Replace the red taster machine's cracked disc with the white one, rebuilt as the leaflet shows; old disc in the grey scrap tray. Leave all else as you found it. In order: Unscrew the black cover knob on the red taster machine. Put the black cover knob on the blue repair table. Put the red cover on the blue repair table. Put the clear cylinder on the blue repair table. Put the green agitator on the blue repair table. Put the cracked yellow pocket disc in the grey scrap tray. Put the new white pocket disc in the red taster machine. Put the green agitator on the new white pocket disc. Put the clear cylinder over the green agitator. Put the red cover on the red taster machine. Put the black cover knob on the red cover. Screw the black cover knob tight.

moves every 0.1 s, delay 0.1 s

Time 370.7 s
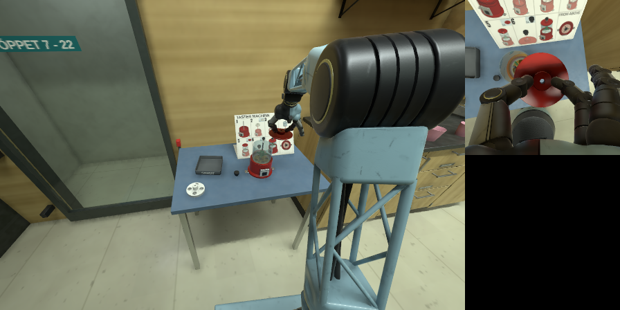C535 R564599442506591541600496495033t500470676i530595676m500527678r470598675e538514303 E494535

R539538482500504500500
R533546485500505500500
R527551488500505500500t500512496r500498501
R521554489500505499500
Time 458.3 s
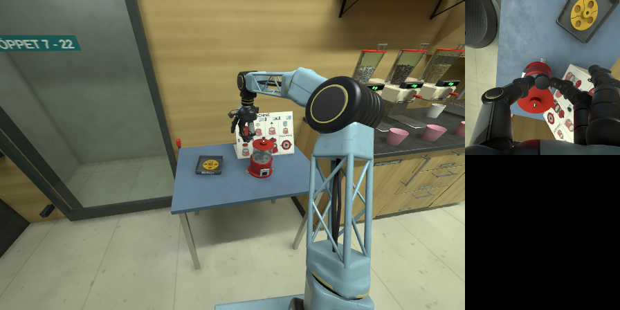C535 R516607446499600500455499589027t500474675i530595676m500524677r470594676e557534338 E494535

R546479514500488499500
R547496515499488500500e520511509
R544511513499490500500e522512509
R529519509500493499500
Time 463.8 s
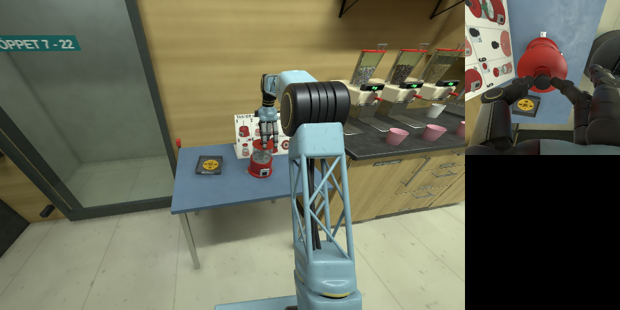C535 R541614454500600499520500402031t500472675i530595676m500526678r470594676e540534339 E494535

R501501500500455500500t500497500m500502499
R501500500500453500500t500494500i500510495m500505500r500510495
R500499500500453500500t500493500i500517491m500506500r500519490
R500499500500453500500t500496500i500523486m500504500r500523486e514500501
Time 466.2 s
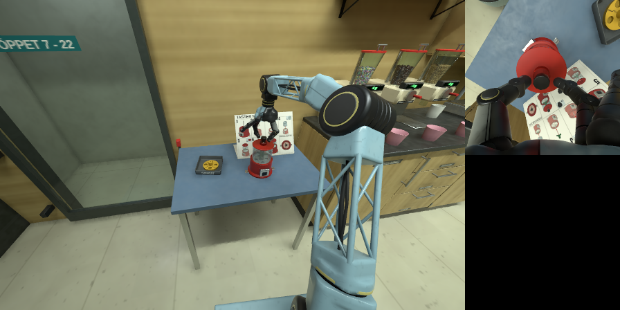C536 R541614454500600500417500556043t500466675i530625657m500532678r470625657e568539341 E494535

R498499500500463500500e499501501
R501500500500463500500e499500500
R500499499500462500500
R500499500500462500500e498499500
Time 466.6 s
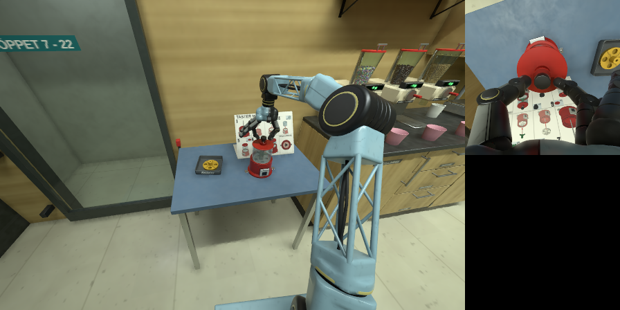C535 R541614454500600500400500505043t500466675i530625657m500532678r470625657e568539342 E494535

R501501501500463500500
R499499500500463500500e498499500
R501500499500463500500e498500499
R500499500500463500500
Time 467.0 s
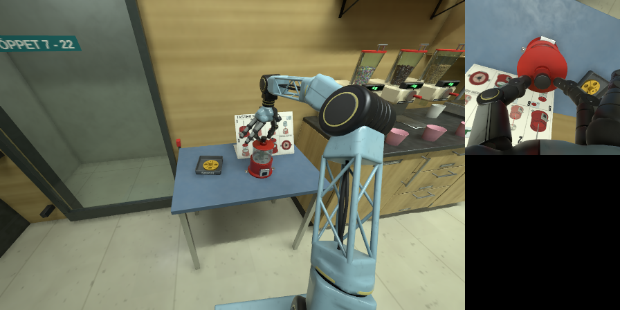C535 R541614454500600500412499453043t500466675i530625657m500532678r470625657e568539342 E494535

R500500500500463500500e498500500
R501500500500463500500
R499499499500469500500
R500500500500483500500
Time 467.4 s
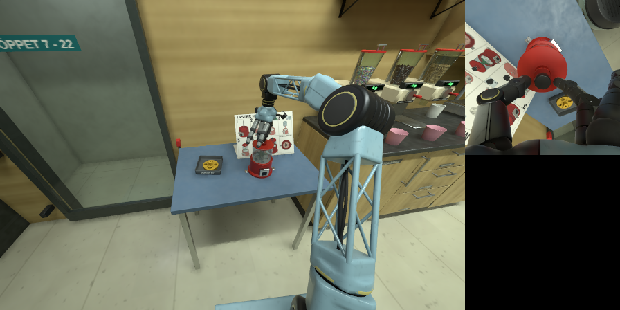C535 R541614454500600499448499415043t500466675i530625657m500532678r470625657e568539342 E494535

R500500500
hold
hold
hold
hold
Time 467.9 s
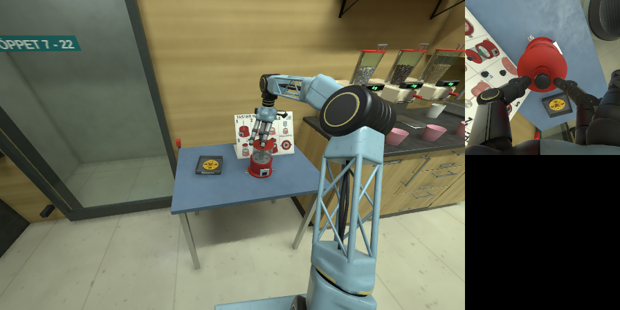C535 R541614454500600499455499411043t500466675i530625657m500532678r470625657e568540342 E494535

R500500500500501500500t500504501m500496501
Rt500507501m500493501
Rm500494500
Rt500505499i500498502m500493498r500498502
R500500500500501500500t500502500i500500501m500498500r500501500
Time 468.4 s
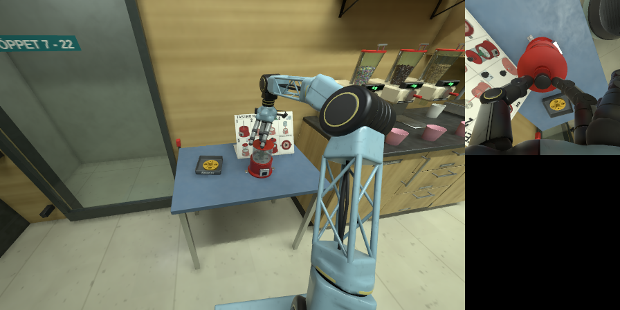C535 R541614454500600499455499411033t500471676i530625657m500527678r470625657e568540342 E494535

Rt500503499m500497499
R500499500500504500500t500508498i500497503m500489497r500496503
R500500500500519500500t500514496i500494505m500480493r500493506
R499500500500536500500t500516494i500491507m500476491r500491508
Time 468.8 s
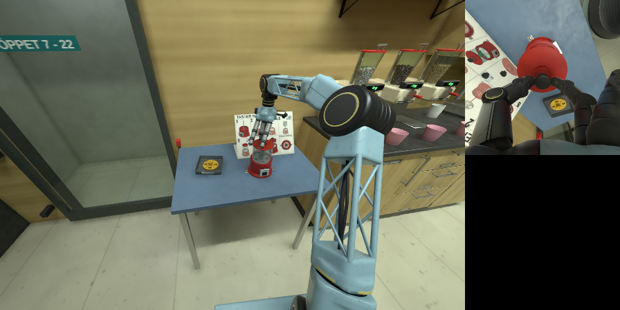C535 R541614454500600499452499412030t500473676i530624658m500526678r470624658e568539342 E494535

R499499500500545500500t500515495i500491507r500493505
R499500500500547500500t500516495i500492506r500494504
R500500500500547499500i500492505r500495504
R499499500500547499500i500492505r500492505
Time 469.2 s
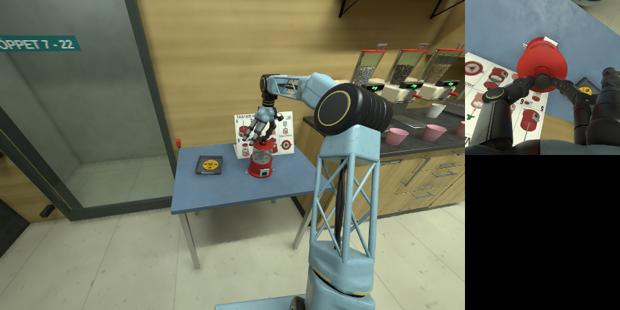C535 R541614454499600500412499452027t500474676i530614666m500524677r470612667e564538341 E494535

R499500500500547500500i500492505
R499500500500547500500i500492505r500495503
R499500500500547500500i500492505r500496502
R499500500500547500500i500494503r500496502
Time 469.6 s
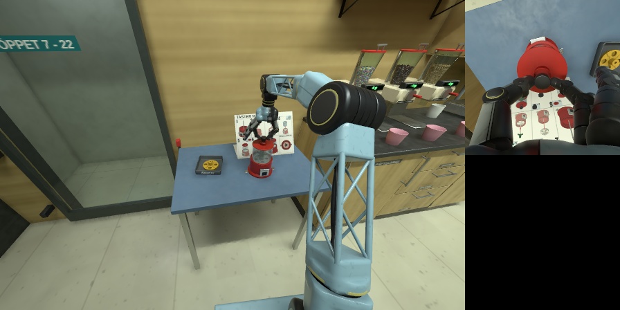C535 R541614454500600500402500518027t500474676i530604672m500524677r470605672e558536340 E494535

R499500500500547500500
R499500500500547499500t500516494r500496502
R499500500500547499500i500498501m500478492r500496502
R499500500500547500500
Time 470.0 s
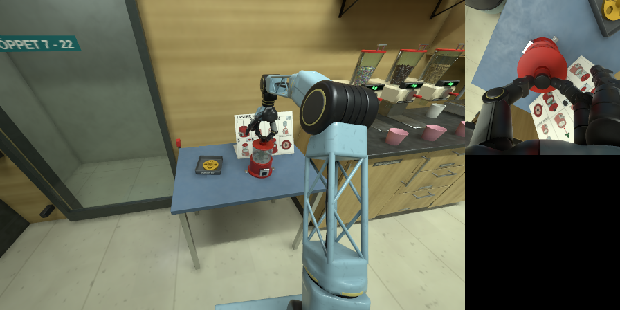C535 R541614454500600500434500575027t500474676i530598675m500524677r470601674e553535340 E494535

R499500501501547500500
R499500501501546500500i500498500r500498501
R499500501500546500500
R499500501500547500500
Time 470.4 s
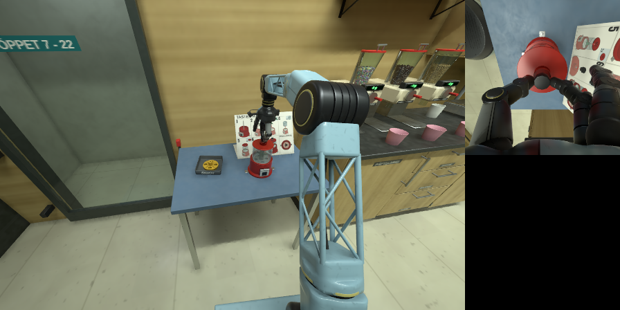C535 R542614454500600500495500600027t500473676i530596676m500523677r470598675e548534339 E494535

R499500501500547500500
R499500501500547500500
R499500501500547500500
R499500501500547499500
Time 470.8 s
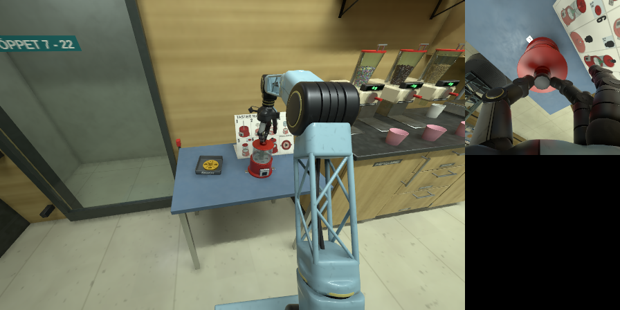C535 R542614454500600500559500581027t500473676i530595676m500523677r470597676e543534339 E494535

R499500501500547499500
R499500501500547500500
R500500501500547500500e493501501
R500500501500547500500
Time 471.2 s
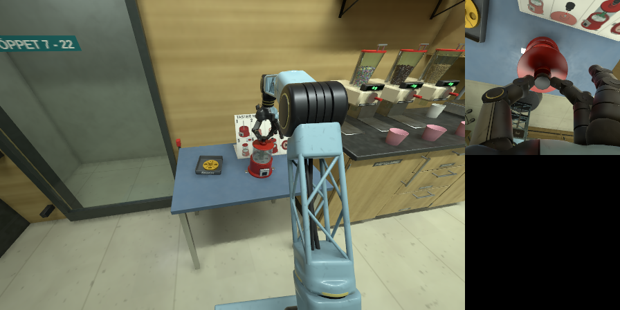C535 R542614454500600499596500526027t500473676i530595676m500524678r470597676e538534339 E494535

R500500501500547499500
R500500501501547499500
R500500501501547499500
R500500501500547500500
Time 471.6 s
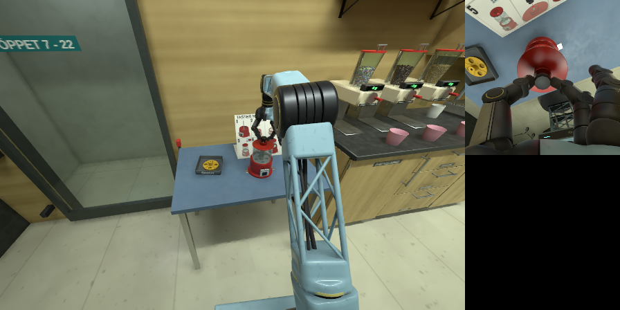C535 R541614453500600499592499460027t500474676i530595676m500524678r470597676e534535339 E494535

R500500501500547500500
R501500501500547500500
R501500501500547500500
R501500501500537500500
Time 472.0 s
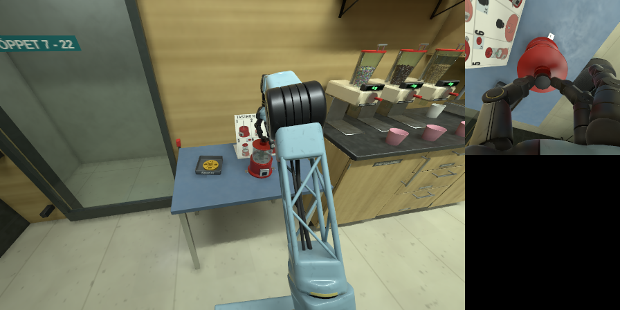C535 R541614454500600499547499412027t500474676i530595676m500524678r470597676e529536340 E494535

R501500500500519499500
hold
hold
Rt500512496i500499501m500483494r500499500
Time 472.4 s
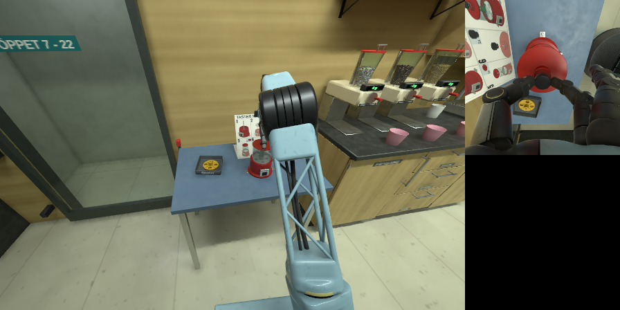C535 R541614454500600499515499401027t500474675i530595676m500524678r470597676e527536340 E494535

R501500500501499500500t500504499i500499500m500494498
Rt500499500i500500499m500500501r500501500
R501500500500496500500i500501500m500501500r500501500
R500501500500481500500t500499500i500501500
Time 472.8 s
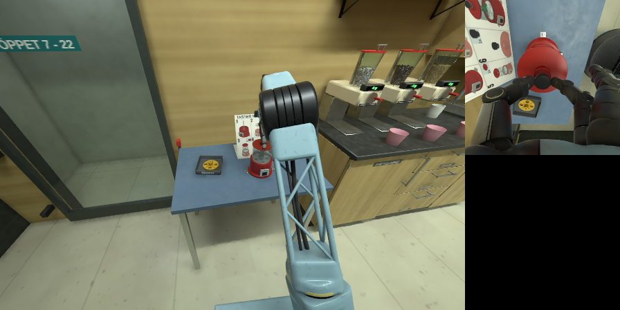C535 R541614454500600500516500401030t500473676i530594676m500526678r470597676e527536340 E494535

R500501500500464500500
R500500500500455501500t500497500m500502500
R501500500500454501500t500493500i500509495m500506500r500509495
R501499500500454500500t500493500i500517491m500507500r500515491
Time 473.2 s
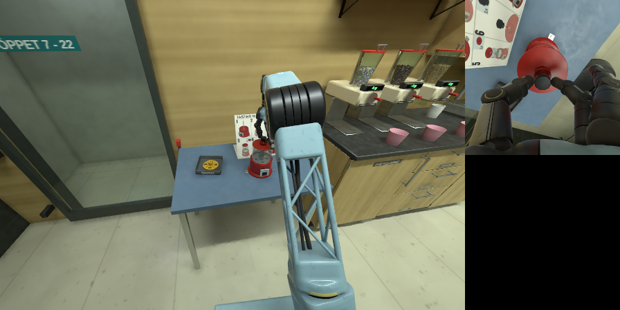C535 R541614454500600499561500421033t500471676i530596676m500528678r470597676e530535340 E494535

R500499500500454500500t500496500i500517490m500504500r500516490
R500500500500455500500i500516490r500515490
R500500500500455501500i500514490r500514489
R500499500500455501500i500511492r500511491
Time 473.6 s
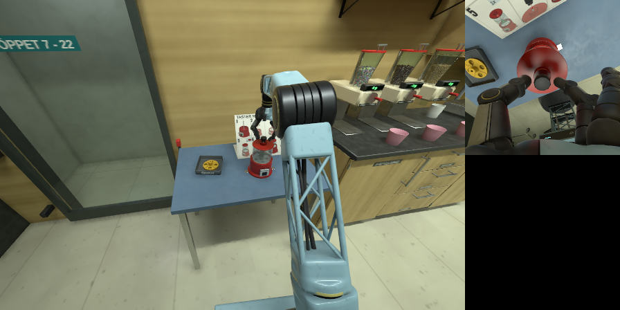C535 R542614454501600500597499475044t500466676i530615665m500533678r470615665e534535339 E494535

R500500500500455500500i500507494
R499500500500455500500
R500500499500454500500
R500500500500454500500i500503497r500501499
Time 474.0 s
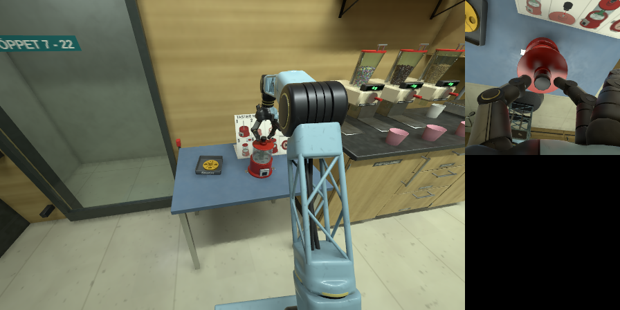C535 R541614454501600500592499539044t500466676i530622659m500533678r470624658e539534339 E494535

R500500500500455500500
R499499500499455500500
R500500500499455501500
R501500500500455501500e515501500
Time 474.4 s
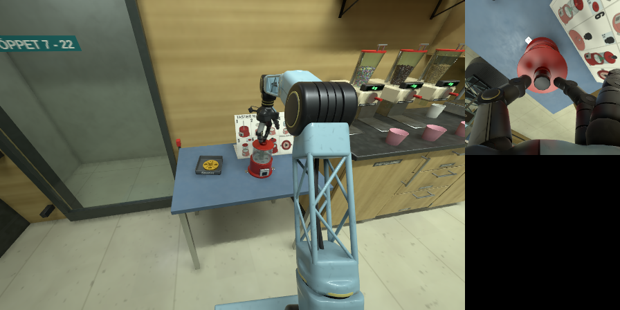C535 R541614454501600500549500587044t500466676i530622659m500533678r470624657e543534339 E494535

R501500500500455501500
R500499499500455500500
R499500500500455500500
R500500500500455500500
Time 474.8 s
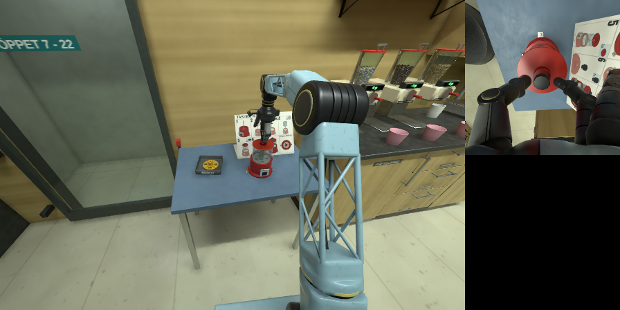C535 R541614454500600500487500599044t500466676i530622659m500533678r470624657e548534339 E494535

R501500500500455500500
R500500500500454500500
R500500499500454500500
R500500499500455500500
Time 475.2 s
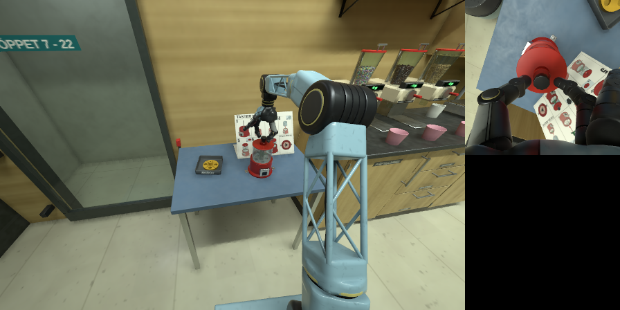C535 R541614454500600500429500570044t500466676i530622659m500533678r470624657e553535339 E494535

R500500500500455500500
R500499500500455500500
R500500500500455500500
R500500500500455500500
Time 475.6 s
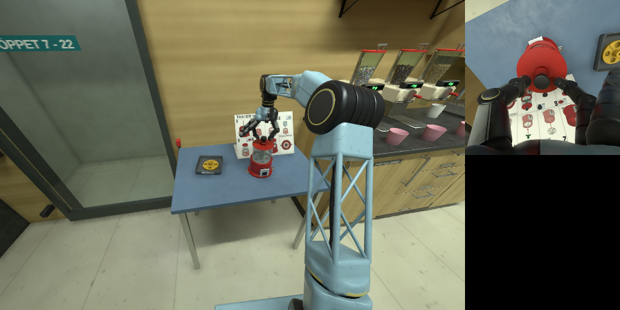C535 R541614454500600500401500513044t500466676i530622659m500533678r470624657e557535340 E494535

R500500500499455500500
R501500500499455500500e516506504
R500500500500455501500
R500499500500454501500
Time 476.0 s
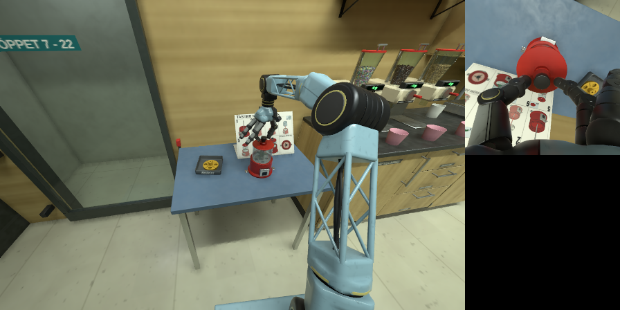C535 R541614453500600499413500450044t500466676i530622659m500533678r470624657e562537341 E494535

R500500500500453500500
R500501500500459500500
R500500500500476500500
R500499499500492500500
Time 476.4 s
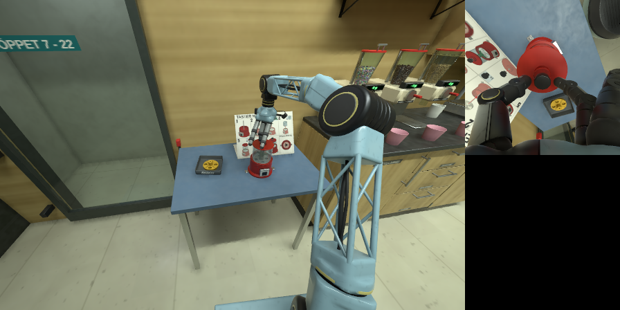C535 R541614453500600499458499409044t500466676i530622659m500533678r470624657e568539342 E494535

R499500500500499500500
hold
hold
Rt500503500i500503498m500497500
Rt500505500m500494500
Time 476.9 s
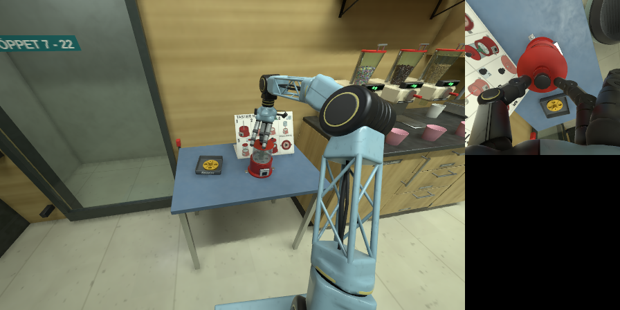C535 R541614454500600499460499408043t500466676i530622659m500533678r470624657e568539342 E494535

R500500500500501500500t500505500m500491500
Rt500505500m500495500
Rt500505500m500495500
Rt500505500m500499500
R501500500500501500500t500503499i500500501m500494498r500500501
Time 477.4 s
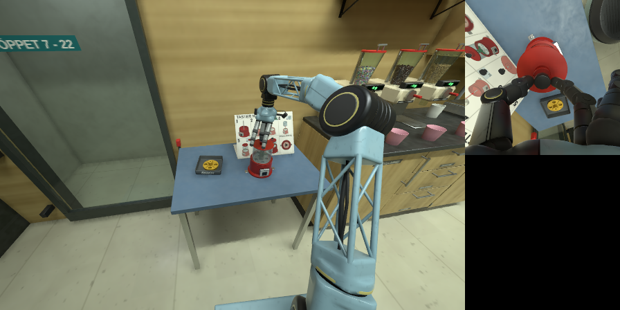C535 R541614454500600499459499409031t500472676i530624657m500526679r470624657e568539342 E494535

R500500500500504500500t500508497i500494505m500485495r500495504
R500500500500519500500t500513495i500493506m500477491r500493506
R500499500500535500500t500514495i500490508m500476491r500490508
R500499500500544500500t500515495i500493505m500476491r500493506
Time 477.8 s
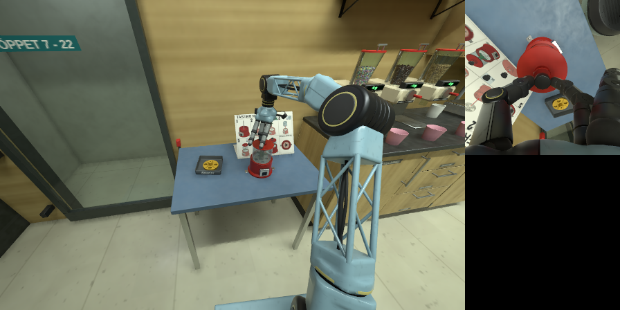C535 R541614454500600499444499417027t500473676i530616664m500524678r470616664e567539342 E494535

R500499500500545500500i500495503r500495503
R500499500500545500500i500498501r500497502
R500499500500546499500i500501499r500497502
R500499499500546499500r500494504
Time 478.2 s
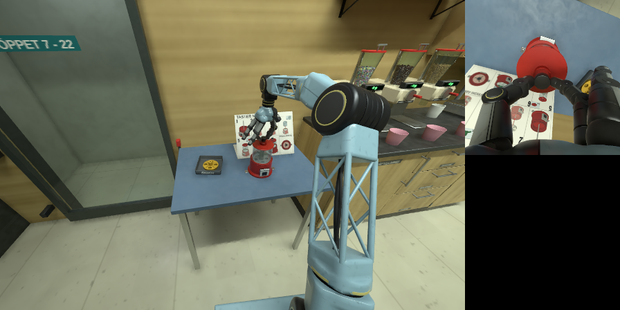C535 R541614454499600500405499468027t500473676i530604673m500524678r470609669e562537341 E494535

R500499499500545500500i500504497r500495503
R500499500500545500500r500498501
R500500500500546500500r500499500
R499500500500546500500r500498501
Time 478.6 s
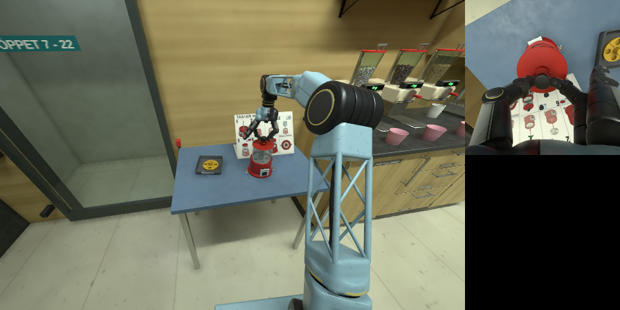C535 R541614454500600500405500532027t500473676i530602674m500524678r470605672e557536340 E494535

R499499499500545500500
R499500500500545499500r500496502
R499500500500545499500
R499500500500545500500
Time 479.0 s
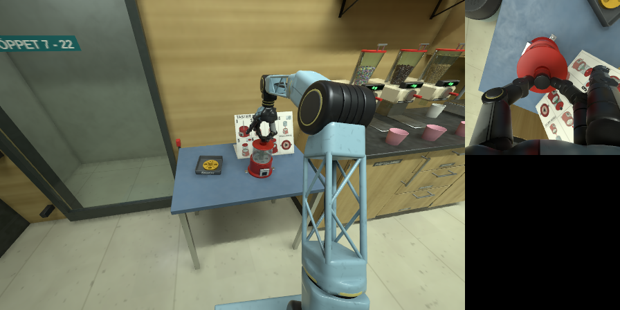C535 R541614454500600500444500583027t500473676i530602674m500523678r470602674e552535340 E494535

R499500500500545500500r500497501
R499500500500546500500e492499499
R499500500500546500500r500497501
R499500500500545500500r500496501
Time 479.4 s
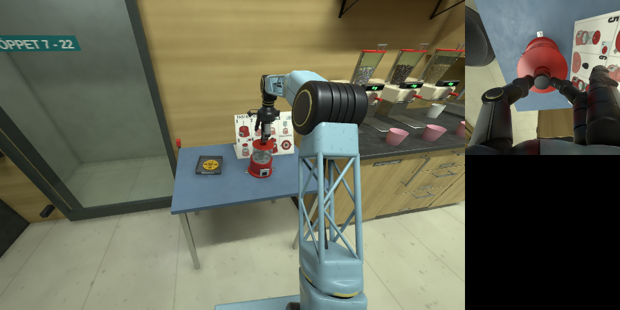C535 R542614454500600500507500600027t500473676i530602674m500523678r470598675e548534339 E494535

R498500500500545499500
R499500500500546500500
R499500501500546500500
R499500501500545500500
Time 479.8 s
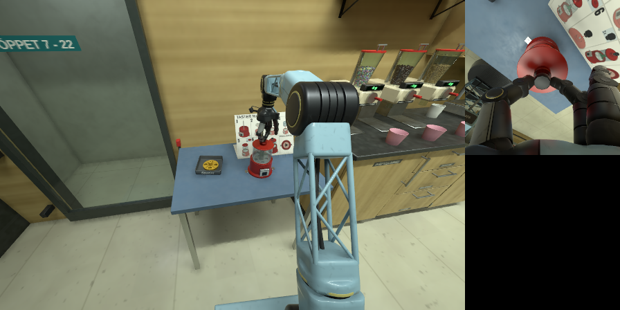C535 R542614454500600500566500575027t500473676i530602674m500523678r470594676e544534339 E494535

R499500501500545499500
R499500501500545499500
R499500501500545500500
R499500501501546500500
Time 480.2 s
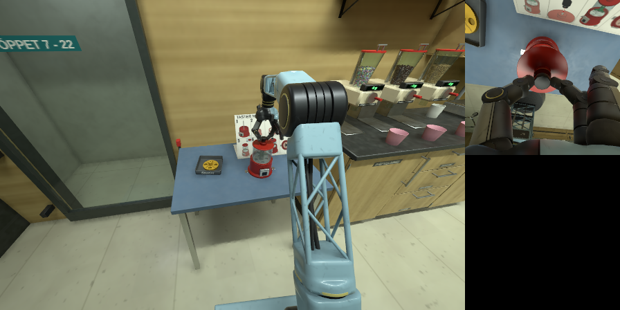C535 R542614453501600499598500520027t500473676i530602674m500524678r470594676e539534339 E494535

R499500501501546500500
R499500501500545499500
R500500501500545500500
R500500501500546500500
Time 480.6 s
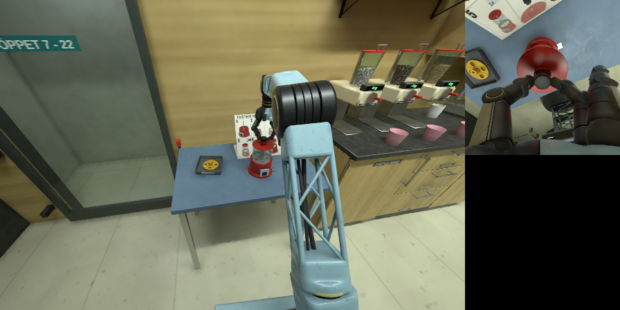C535 R541614453500600499590499457027t500474676i530602674m500524678r470594676e534534339 E494535

R500500501500546500500
R500500501500545499500
R500500501500545499500
R501500500500541500500
